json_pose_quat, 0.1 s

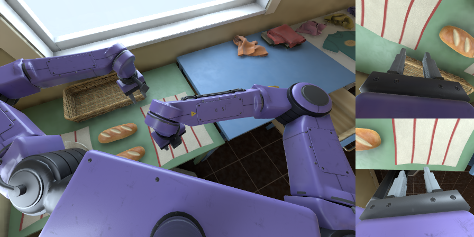R 247 75 947, 2 -3 -100, 78 -63 3, 43. L 421 280 926, 2 -2 -100, -80 60 -3, 42. Base. Head 14 63. Camera 111 16 1426, 44 11 -89, 25 -97 0
{"right": {"position": [0.247, 0.075, 0.947], "rotation": [0.016, 0.902, 0.431, 0.001], "gripper": 0.043}, "left": {"position": [0.421, 0.280, 0.926], "rotation": [0.002, -0.445, 0.895, -0.014], "gripper": 0.042}, "base": [0.000, 0.000, 0.000], "head": [0.248, 1.099]}

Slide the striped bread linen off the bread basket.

{"right": {"position": [0.233, 0.100, 0.928], "rotation": [0.017, 0.917, 0.399, 0.004]}, "left": {"position": [0.422, 0.282, 0.900], "rotation": [0.005, -0.394, 0.919, -0.015]}, "head": [0.247, 1.098]}
